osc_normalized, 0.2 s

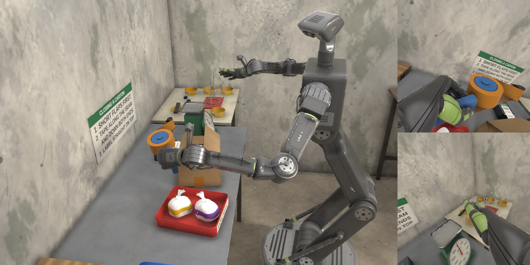R 554 -246 352, 66 31 -68, 53 -83 14, 30, tips 56 104 74, 27 143 97, 5 154 102, -18 146 96, -39 122 87. L 555 476 301, 35 -79 -50, -91 -40 -1, 15, tips 19 -24 125, 22 -56 125, 5 -53 123, -11 -49 114, -23 -40 102. Base. Camera 12 1485 959, 34 -83 -45, -93 -35 -5

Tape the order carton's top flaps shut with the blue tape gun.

[0.046, 0.283, 0.022, -0.088, 0.014, 0.135, 0.39, 0.000, 0.000, 0.000, 0.000, 0.000, 0.000, 0.000, 0.000, 0.000, 0.000, 0.000, 0.000, -0.002, -0.003, 0.006, -0.001, 0.002, 0.000, 0.000, 0.000, 0.000, 0.99, 0.000, 0.000, 0.000, 0.000, 0.000, 0.000, 0.000, 0.000, 0.000, 0.000, 0.000, 0.000, 0.000, 0.000, 0.000, 0.000, 0.000, 0.000]
